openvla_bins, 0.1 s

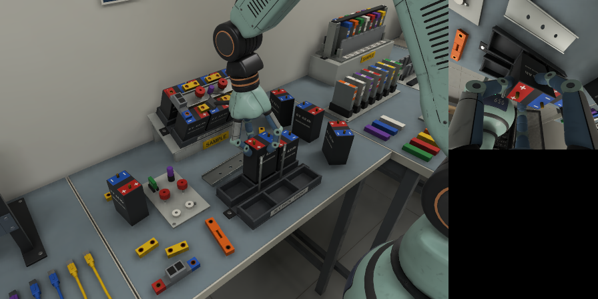R 76 -8 754, 20 84 51, 75 -46 48, 44, tips 0 -25 144, 28 14 145, -30 14 146. Base. Camera 584, -1 -79 -62

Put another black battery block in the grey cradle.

128 128 129 130 128 128 51 128 128 128 128 128 128 128 128 128 128 128 128
